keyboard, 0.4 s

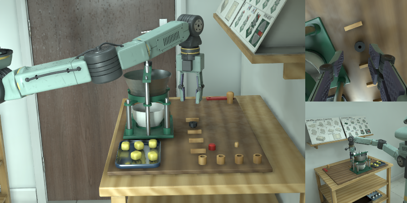R 117 470 1607, 0 100 1, 94 0 -35, 44. Base. Camera 589, -1 29 96, 100 3 0

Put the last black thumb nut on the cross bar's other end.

> d6 f38 s10 q14
